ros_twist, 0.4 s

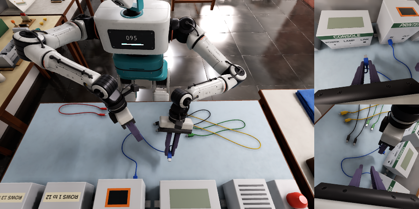R 513 55 927, 21 33 -92, 80 48 35, 30. L 554 192 858, 50 -11 -86, 5 -99 16, 16. Base. Camera 781 160 1544, -57 -5 -82, -7 100 -1

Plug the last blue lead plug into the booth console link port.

right_twist: {linear: {x: 0.000, y: -0.135, z: -0.004}, angular: {x: 0.04, y: 0.67, z: -1.23}}
right_gripper: {position: 0.030}
left_twist: {linear: {x: 0.125, y: -0.001, z: -0.063}, angular: {x: 0.32, y: 0.02, z: 0.05}}
left_gripper: {position: 0.000}
cmd_vel: {linear: {x: 0.000, y: 0.000}, angular: {z: 0.000}}
